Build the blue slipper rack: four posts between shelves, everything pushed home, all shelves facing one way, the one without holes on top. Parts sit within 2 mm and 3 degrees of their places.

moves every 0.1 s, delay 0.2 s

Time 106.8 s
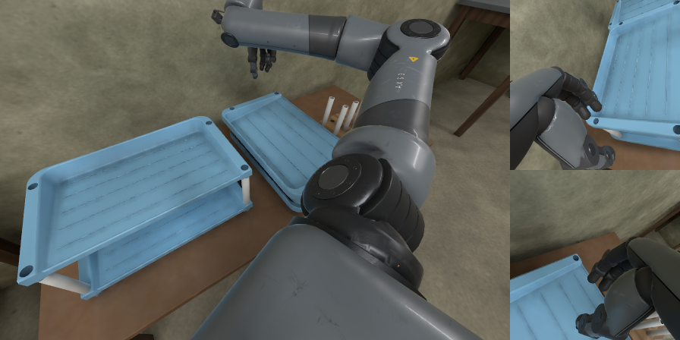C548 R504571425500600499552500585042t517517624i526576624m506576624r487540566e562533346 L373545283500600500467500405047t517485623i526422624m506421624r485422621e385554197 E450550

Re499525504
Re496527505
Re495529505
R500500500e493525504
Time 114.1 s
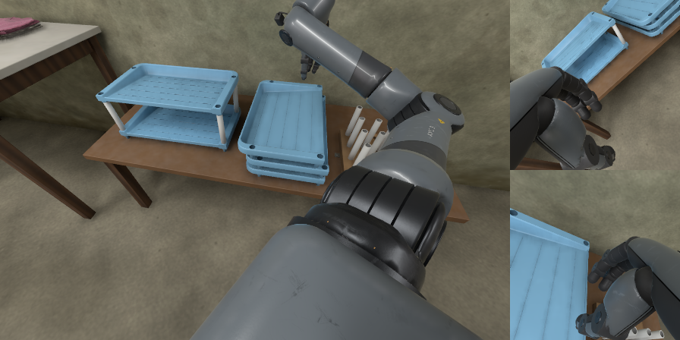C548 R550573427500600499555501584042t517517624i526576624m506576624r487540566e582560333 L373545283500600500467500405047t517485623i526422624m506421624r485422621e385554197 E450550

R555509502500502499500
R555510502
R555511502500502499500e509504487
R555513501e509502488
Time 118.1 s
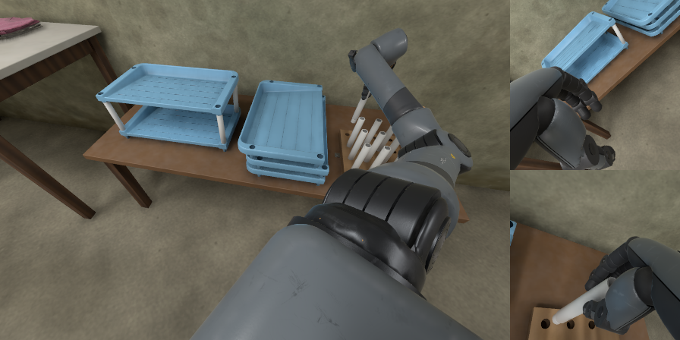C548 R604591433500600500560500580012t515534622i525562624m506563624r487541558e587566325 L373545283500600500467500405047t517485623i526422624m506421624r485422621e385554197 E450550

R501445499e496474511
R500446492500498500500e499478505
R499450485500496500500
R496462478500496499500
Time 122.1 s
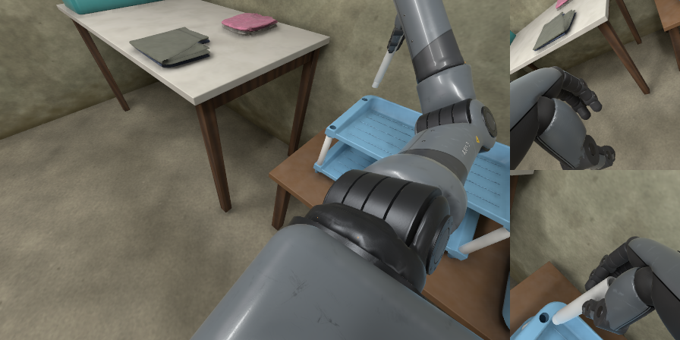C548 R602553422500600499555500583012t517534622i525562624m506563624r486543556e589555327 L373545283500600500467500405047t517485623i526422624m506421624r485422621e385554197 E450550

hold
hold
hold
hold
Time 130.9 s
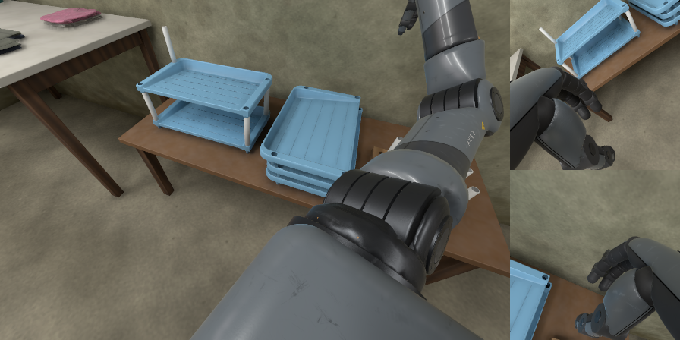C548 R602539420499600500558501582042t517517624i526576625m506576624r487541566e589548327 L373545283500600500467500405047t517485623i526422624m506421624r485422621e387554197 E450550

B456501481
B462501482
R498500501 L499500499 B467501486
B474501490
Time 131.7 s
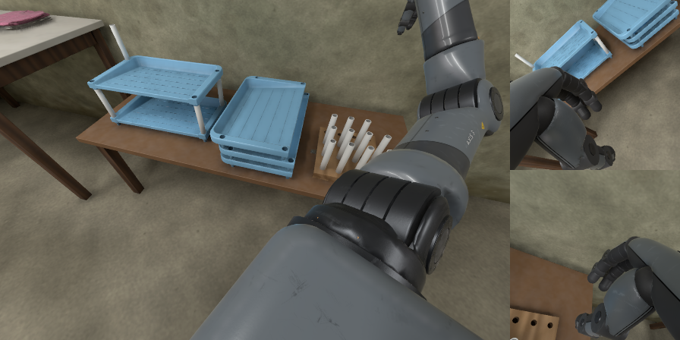C548 R601539420499600500558500582042t517517624i526576625m506576624r487541566e586548330 L373545283500600500467500405047t517485623i526422624m506421624r485422621e385554197 E450550

hold
hold
hold
hold
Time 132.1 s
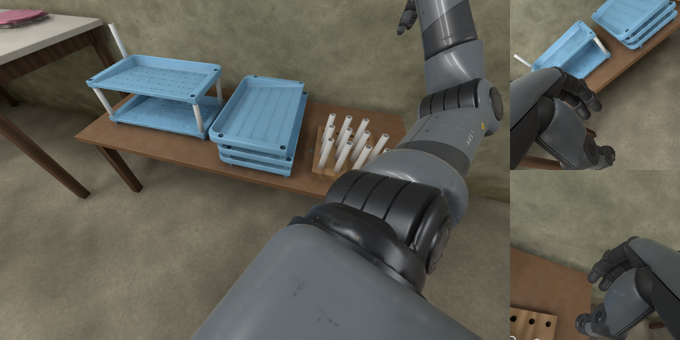C548 R601539420500600500558500582042t517517624i526576625m506576624r487541566e586548330 L373545283500600500467500405047t517485623i526422624m506421624r485422621e385554197 E450550

hold
R500500500
hold
hold
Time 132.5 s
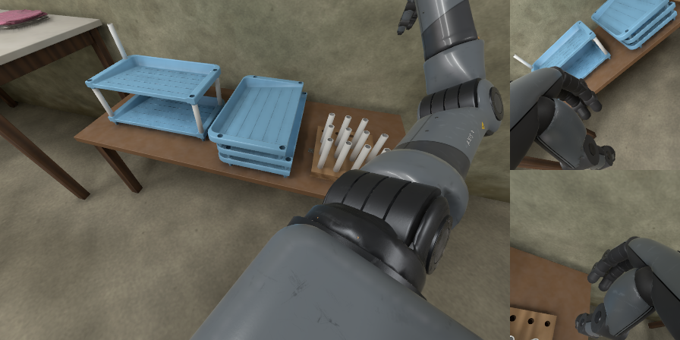C548 R601539420500600500558500582042t517517624i526576625m506576624r487541566e586548330 L373545283500600500467500405047t517485623i526422624m506421624r485422621e385554197 E450550

R503510489
R506522480
R508537479500499500500
R506547484
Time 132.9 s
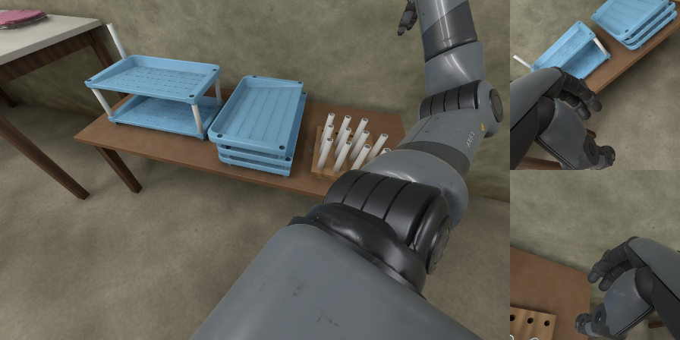C548 R602542417500600500558500582042t517517624i526576625m506576624r487541566e589554327 L373545283500600500467500405047t517485623i526422624m506421624r485422621e385554197 E450550

R503553489e508536476
R501554493
R501554494
R501554496
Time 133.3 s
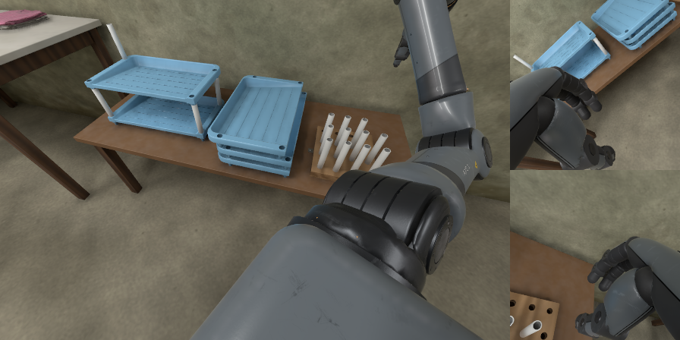C548 R604562411500600500557500582042t517517624i526576625m506576624r487541566e592570317 L373545283500600500467500405047t517485623i526422624m506421624r485422621e385554197 E450550

R501555498
R500554498500499501500e498522481
R499547499
R500537499500500500500
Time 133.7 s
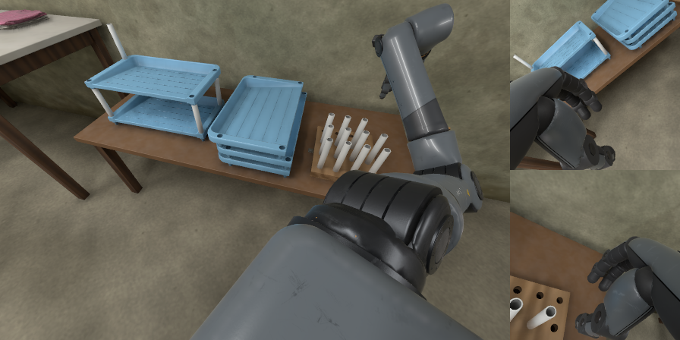C548 R605586409500600500557500582042t517517624i526576625m506576624r487541566e591582308 L373545283500600500467500405047t517485623i526422624m506421624r485422621e385554197 E450550

R500521500
R500507500
hold
hold
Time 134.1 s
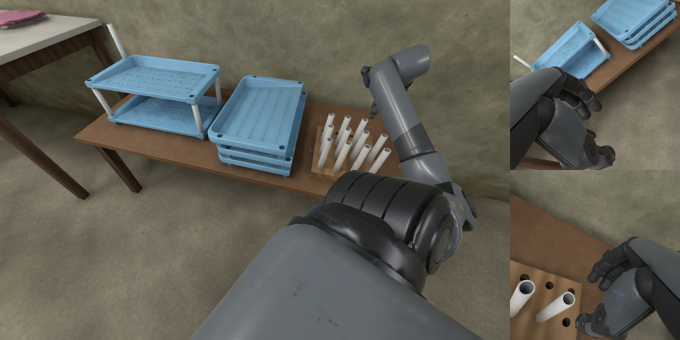C548 R605599409500600500556500583042t517517624i526576625m506576624r487541566e590586305 L373545283500600500467500405047t517485623i526422624m506421624r485422621e385554197 E450550

hold
R496508504
R492516507
R493522507
R495525505
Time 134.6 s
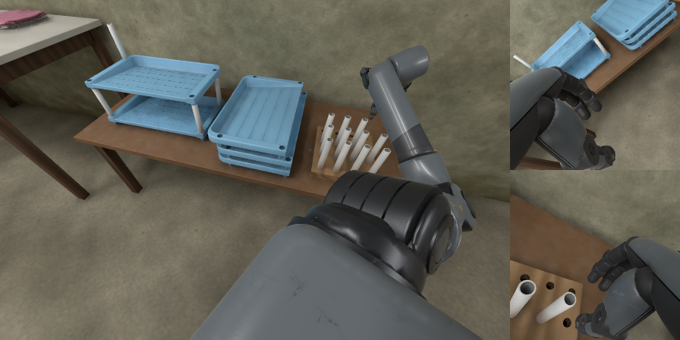C548 R603601410500600500556500583042t517517624i526576625m506576624r487541566e589587306 L373545283500600500467500405047t517485623i526422624m506421624r485422621e385554197 E450550

R497527502
R499526501t500503500i500498500m500498500
R500524500t500509500i499492500m500492500e499505494
R500521500t500512500i499488500m500489500
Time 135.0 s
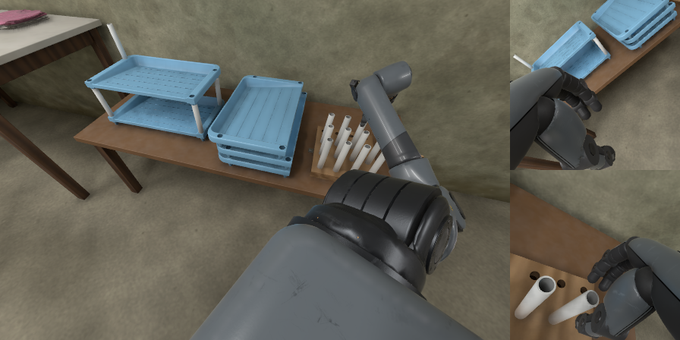C548 R602612412500600500556500583042t517517624i526576625m506576624r487541566e587591304 L373545283500600500467500405047t517485623i526422624m506421624r485422621e385554197 E450550

R501512499t500512500i499488500m500489500
R500504500t500505499i500498500m500498500
Rt502521493i499490497m500490496r500500498
Rt504537482i498481492m500482491r500500497
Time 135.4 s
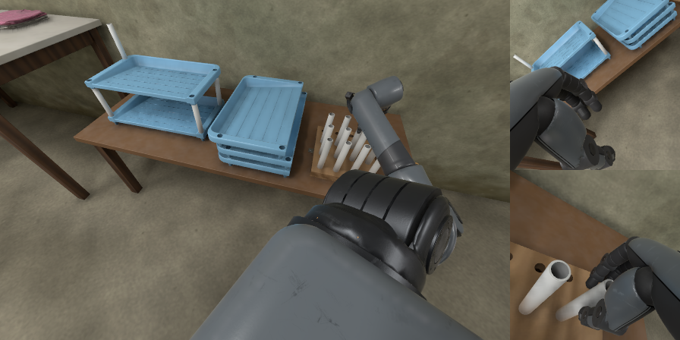C548 R602619412500600500556500583018t517530624i525564625m506564624r487541566e587592303 L373545283500600500467500405047t517485623i526422624m506421624r485422621e385554197 E450550

Rt504533484i498480492m500483492
Rr500500497
Rt505531485r500500497
Rt505530486m500484493
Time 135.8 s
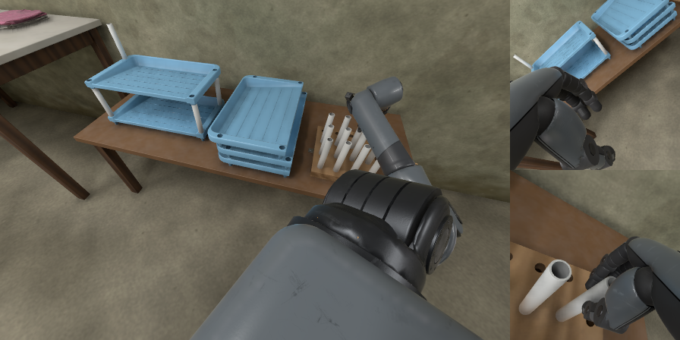C548 R602619412500600500556500583013t517534622i525564624m506563623r487541564e586592303 L373545283500600500467500405047t517485623i526422624m506421624r485422621e385554197 E450550

Rt504528487i499482493m500485493r500500497
R500498499t504526489i499483494m500486494
R500489499t504524490i499484494m500487494r500501497
R500478500t504527488i499482494m500485494
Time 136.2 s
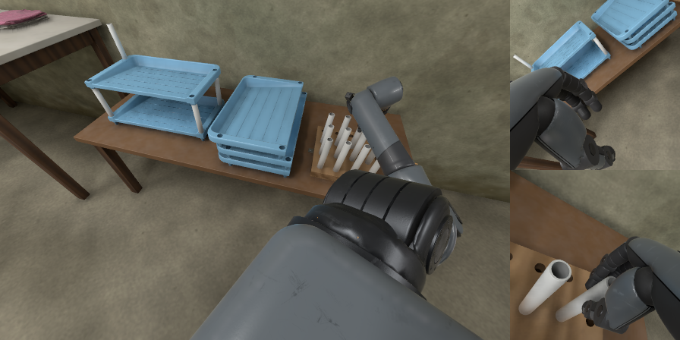C548 R602619412500600500556500583013t517534622i525564624m506563624r487541560e587592303 L373545283500600500467500405047t517485623i526422624m506421624r485422621e385554197 E450550

R500466500t505531486i498481493m500484493r500501498
R500457500t505531485i498480492m500483492r500501499
R500450500r500501499
R500446500
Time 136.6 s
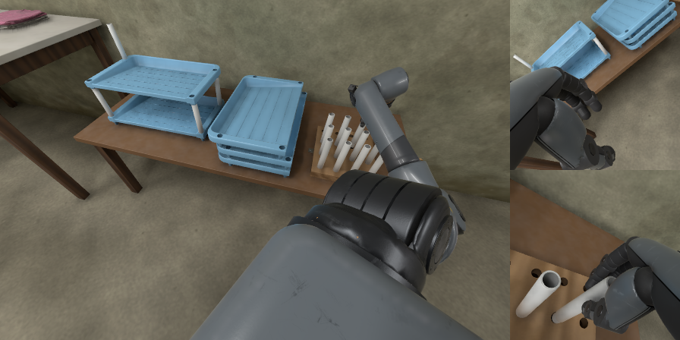C548 R602608412500600500556500583013t517534622i525564624m506563624r487542557e588588306 L373545283500600500467500405047t517485623i526422624m506421624r485422621e385554197 E450550

R500445501e506477516
R500445501e505475516
R500446500e503475517
R499446500e501475518
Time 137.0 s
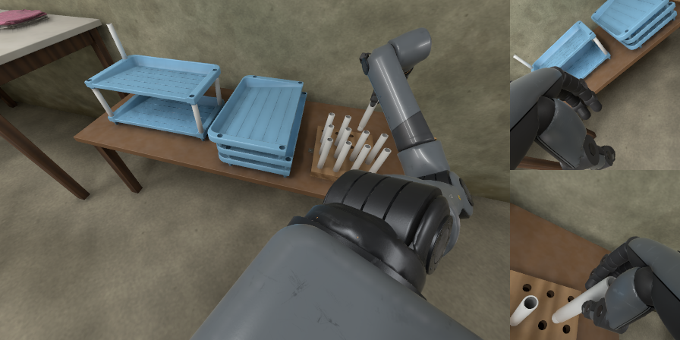C548 R602585412500600500556500583012t517534622i525564624m506563624r486543557e590579313 L373545283500600500467500405047t517485623i526422624m506421624r485422621e385554197 E450550

R493448500500499499500e500474519
R485451500500498499500e497476518
R476464499500498500500e496483514
R473478498500498500500e497489509
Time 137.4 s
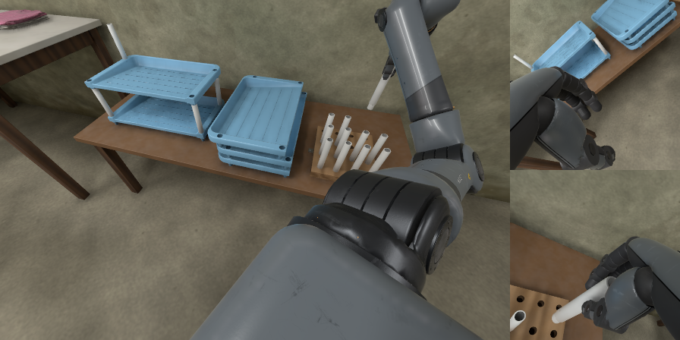C548 R599562412500600500555500583012t517534622i525564624m506563624r486543557e590568320 L373545283500600500467500405047t517485623i526422624m506421624r485422621e385554197 E450550

R482491499
hold
hold
hold
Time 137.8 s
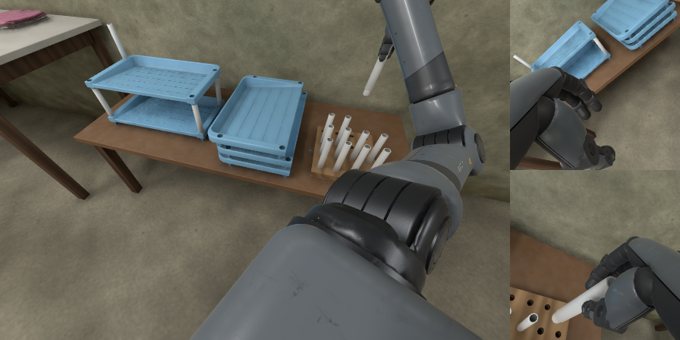C548 R591554412500600500554500584012t517534622i525564624m506563624r486543557e589565323 L373545283500600500467500405047t517485623i526422624m506421624r485422621e385554197 E450550

hold
B504500503
B511500509
B520500516
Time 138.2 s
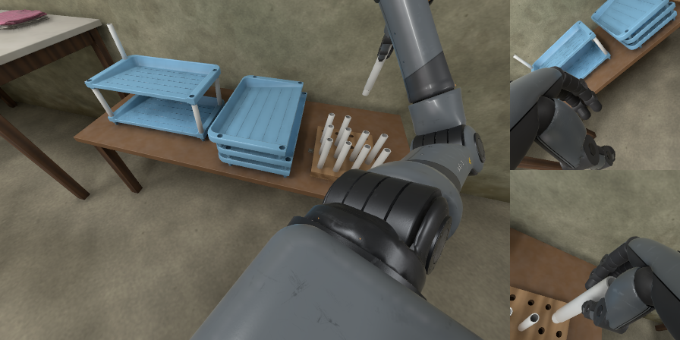C548 R591554412500600500554500584012t517534622i525564624m506563624r486543557e589565323 L373545283500600500467500405047t517485623i526422624m506421624r485422621e384554197 E450550

B528501523
R497499501 B536501528
B543501533
L499501499 B549502536
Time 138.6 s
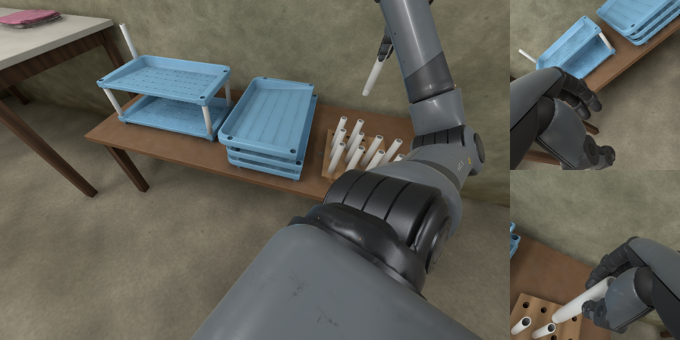C548 R591554412500600500554500584012t517534622i525564624m506563624r486543557e586565325 L373545283500600500467500405047t517485623i526422624m506421624r485422621e383554197 E450550

B554502542
R498500500 B559503546
B564503548
B567503550
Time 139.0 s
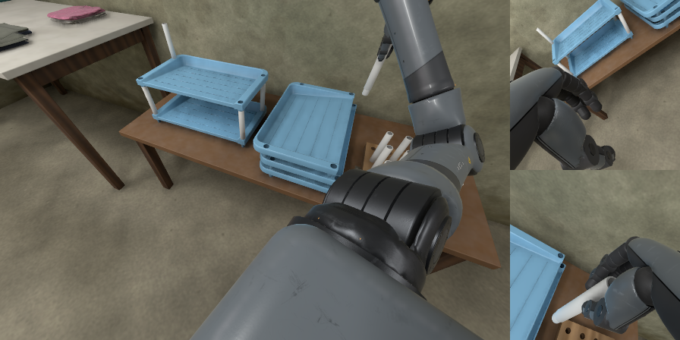C548 R591554412500600500554500584012t517534622i525564624m506563624r486543557e585565327 L373545283500600500467500405047t517485623i526422624m506421624r485422621e382554197 E450550

L498500500 B569503551
B571504553
B572504555
R498499500 B571504553
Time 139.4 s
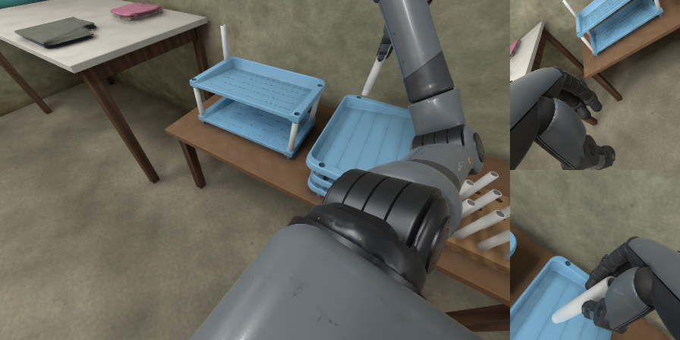C548 R590554412500600500554500584012t517534622i525564624m506563624r486543557e584565327 L372545283500600500467500405047t517485623i526422624m506421624r485422621e382554197 E450550

B569503551
R501499499 B566503549
B563503547
B559503545
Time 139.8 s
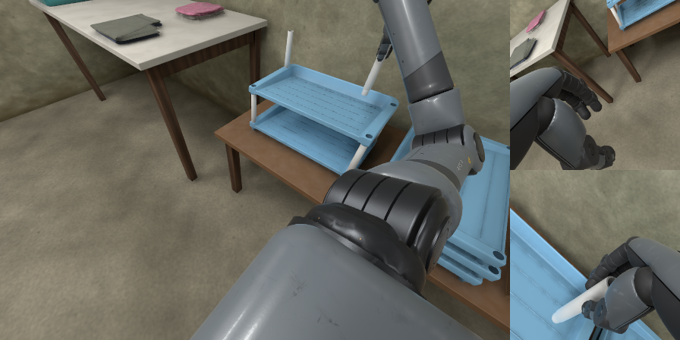C548 R590554412500600500554500584012t517534622i525564624m506563624r486543557e589565323 L372545283500600500467500405047t517485623i526422624m506421624r485422621e385554197 E450550

B554503541
B548502535
L502499499 B541502530
B534501524
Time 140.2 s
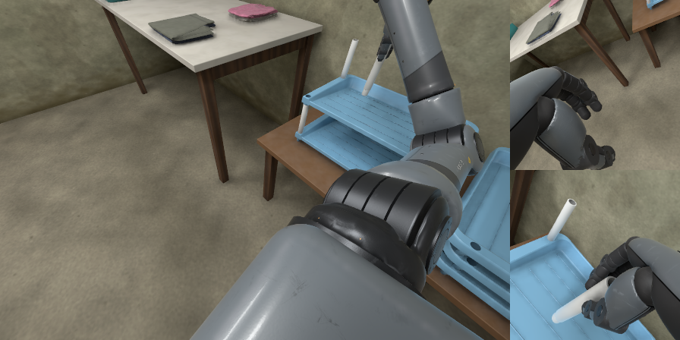C548 R591554412500600500554500584012t517534622i525564624m506563624r486543557e587565325 L372545283500600500467500405047t517485623i526422624m506421624r485422621e384554197 E450550

R502500499 B527501520
B519501513
R503500498 L501499500 B511501508
hold
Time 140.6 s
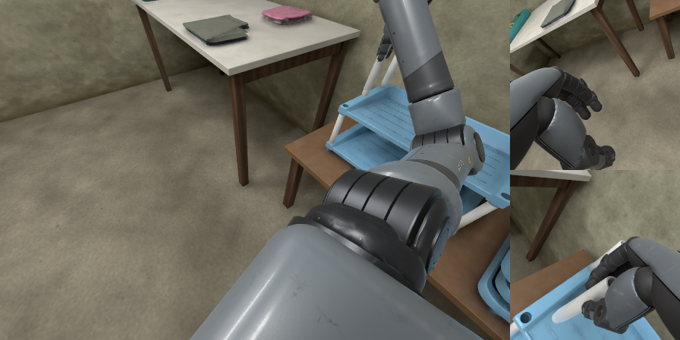C548 R591554412500600500554500584012t517534622i525564624m506563624r486543557e589565324 L373545283500600500467500405047t517485623i526422624m506421624r485422621e385554197 E450550

R502499499
hold
L500500500
hold
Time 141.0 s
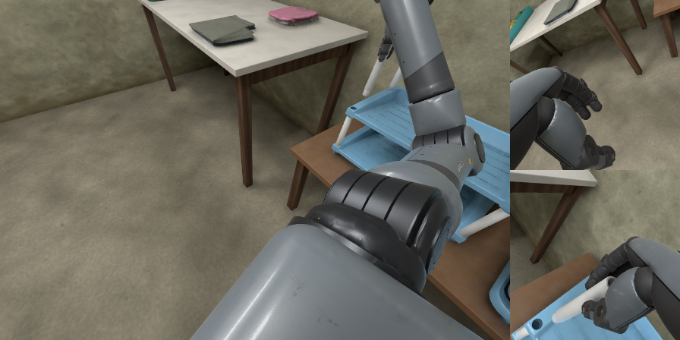C548 R591554412500600500554500584012t517534622i525564624m506563624r486543557e589565323 L372545283500600500467500405047t517485623i526422624m506421624r485422621e385554197 E450550

hold
Rt506530486i498479492m500482491
hold
hold
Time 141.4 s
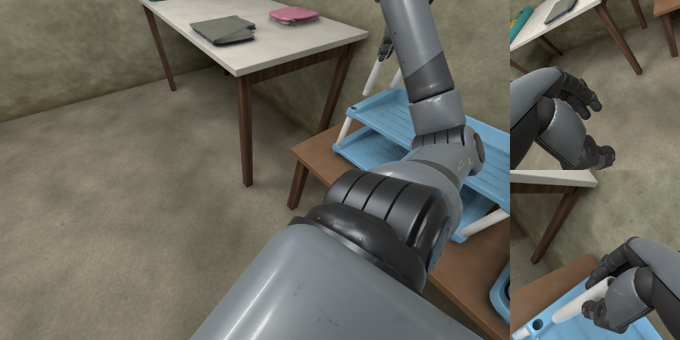C548 R591554412500600500554500584012t517534622i525564624m506563624r486543557e589565323 L373545283500600500467500405047t517485623i526422624m506421624r485422621e385554197 E450550

hold
R507500502500499500500 B500500500
R513502504
R511515503500499500500
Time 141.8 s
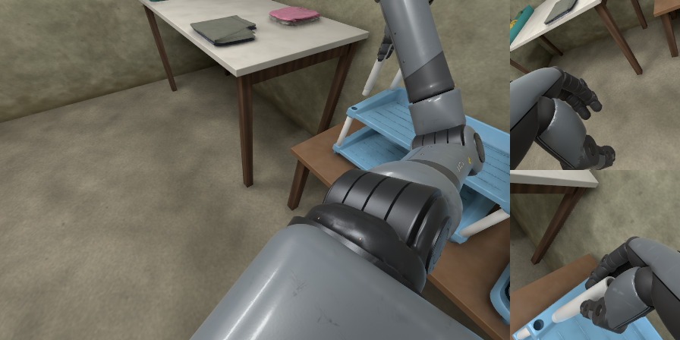C548 R591554412500600500553500585012t519534623i525564624m506561623r486543557e589565323 L373545283500600500467500405047t517485623i526422624m506421624r485422621e385554197 E450550

R504525501
R500520500t503531486m500484492
hold
hold
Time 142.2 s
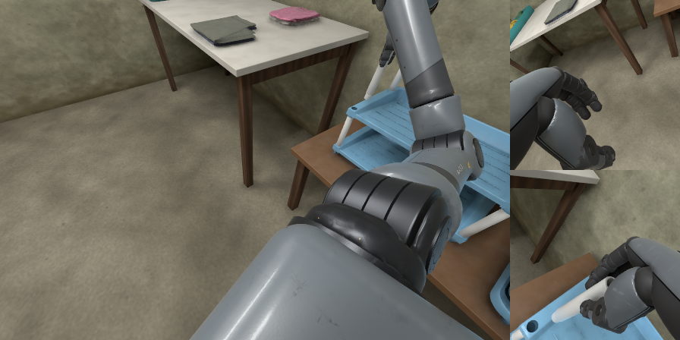C548 R595561413500600500552500585012t519534623i525564624m506561623r486543557e590569321 L373545283500600500467500405047t517485623i526422624m506421624r485422621e385554197 E450550

hold
R494501498
R487503496
R484504495
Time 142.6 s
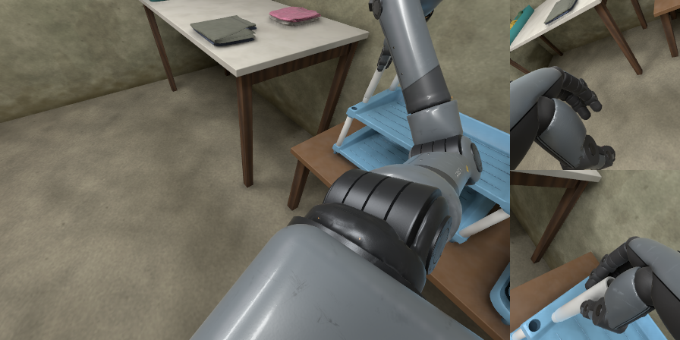C548 R594562413500600500553500585012t518534623i525563624m506561624r486543557e590570320 L373545283500600500467500405047t517485623i526422624m506421624r485422621e385554197 E450550

R484504495501500500500
R487505497
R491506498t502531486
R496506499
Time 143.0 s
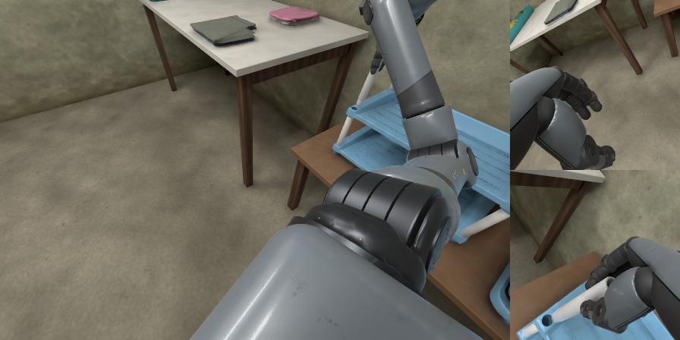C548 R588564411500600501553499585012t518534623i525563624m506561624r486543557e589573319 L373545283500600500467500405047t517485623i526422624m506421624r485422621e385554197 E450550

R500506500
R502506500
R502506500
R501506500e503500496
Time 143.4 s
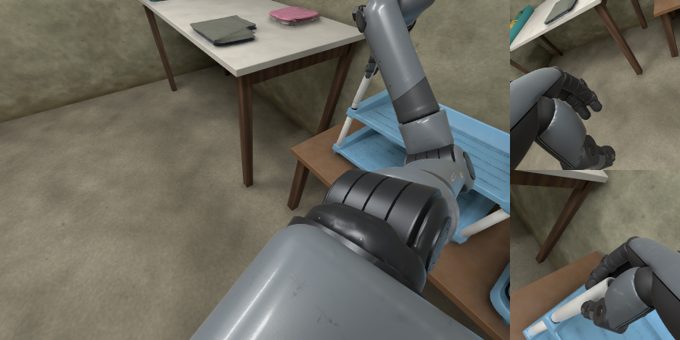C548 R586566411500600501553499585012t517533623i525563624m506562624r486543557e589574319 L373545283500600500467500405047t517485623i526422624m506421624r485422621e385554197 E450550

R500505500
R500503500
hold
hold
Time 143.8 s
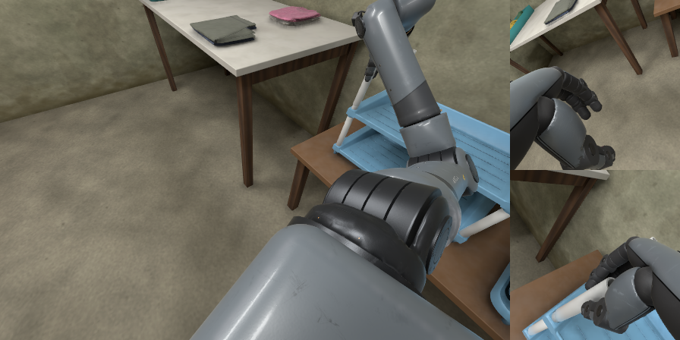C548 R587569411500600501553499585012t517533623i525563624m506562624r486543557e590574317 L373545283500600500467500405047t517485623i526422624m506421624r485422621e385554197 E450550

hold
R500502500t502516494i499490496m500491496
R500504501499500499500t501500500i500499500m500499500
R500505501t500499500i500501500m500501500
R500505500t500499500i500502500m500502500
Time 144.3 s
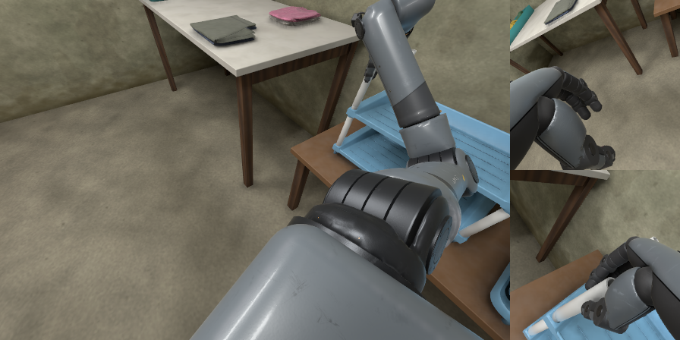C548 R587569411500600501553499585013t517533623i525563624m506562624r486543557e590574317 L373545283500600500467500405047t517485623i526422624m506421624r485422621e385554197 E450550

R500508500503500499500t500499500i500502500m500502500
R500511500505500497500t500498500i500502500m500503500
R500516500507500496500t499490500i501509500m500509500r500499504
R499517501508500496500t499487500i501511500m500511500r500499505
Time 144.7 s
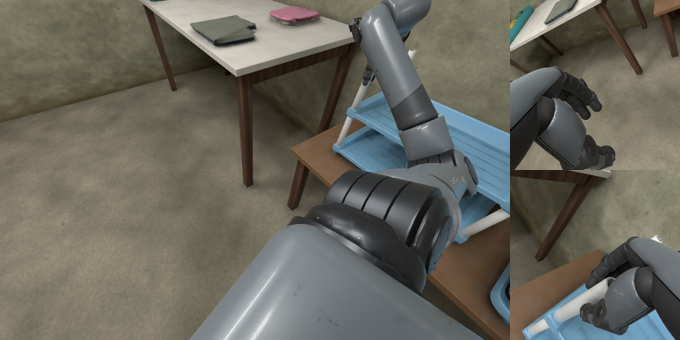C548 R587572411502600503553497585019t517530623i525566624m506564624r486543557e590577315 L373545283500600500467500405047t517485623i526422624m506421624r485422621e385554197 E450550

R499516501507500496500t500490500i501508500r500499505
R499514500506500497500r500499505
R500514500r500499505
R500513500
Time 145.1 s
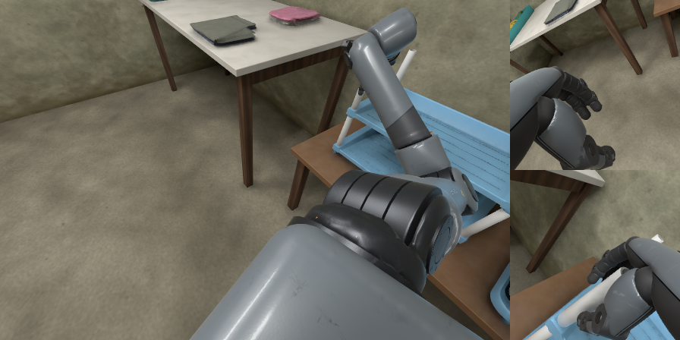C548 R587579412509599513552484584041t517518623i526576625m506575624r487541562e590583308 L373545283500600500467500405047t517485623i526422624m506421624r485422621e385554197 E450550

R500516500
R501519501
R502520501
hold
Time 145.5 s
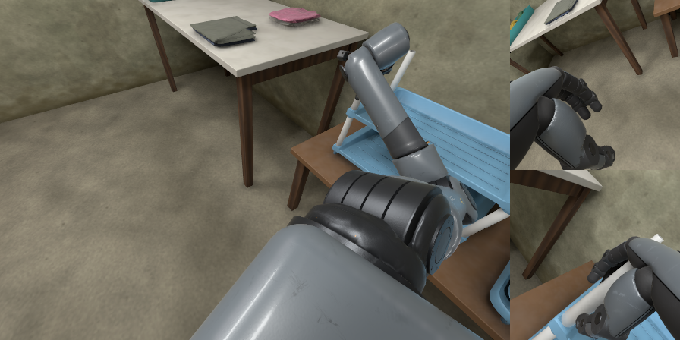C548 R587581412510598517552481584042t517517623i526576625m506576624r487541566e590584308 L373545283500600501467501405047t517485623i526422624m506421624r485422621e385554198 E450550

hold
R502505501e502496500
R501490501
R501471501497500501500
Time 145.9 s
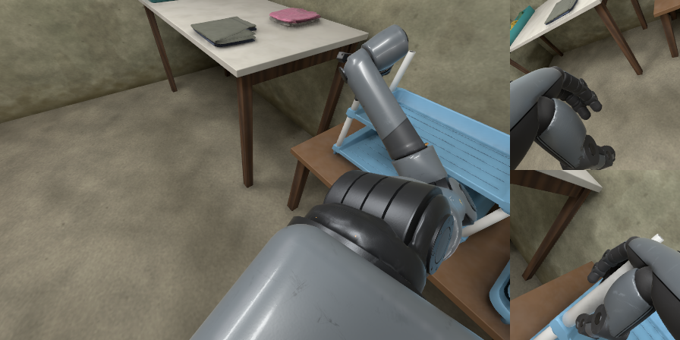C548 R587581412509598517551481584042t517517623i526576625m506576624r487541566e591584308 L373545283500600501467501405047t517485623i526422624m506421624r485422621e385554198 E450550

R500454499495500503500
R500446498493500504500
R502446499492500504500e498462530
R504447500493499504500
